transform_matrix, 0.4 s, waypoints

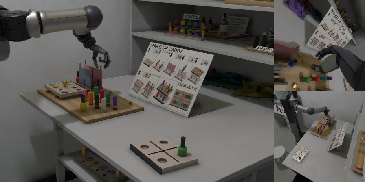R 563 -179 928, 0 -1 -100, 57 -82 0, 25, tips 12 20 104, 20 58 105, 5 59 105, -8 34 55. Base. Camera -838 -1145 1327, 84 46 -30, 48 -88 2
matrix: 0.819 0.574 -0.003 0.563 0.574 -0.819 -0.007 -0.179 -0.007 0.004 -1.000 0.928; gripper: 0.025; thumb: 0.012 0.020 0.104; index: 0.020 0.058 0.105; middle: 0.005 0.059 0.105; ring: -0.008 0.034 0.055
base: 0.000 0.000 0.000

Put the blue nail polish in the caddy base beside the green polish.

matrix: 0.808 0.589 0.002 0.585 0.589 -0.808 -0.004 -0.145 -0.001 0.004 -1.000 0.875; middle: 0.006 0.058 0.105
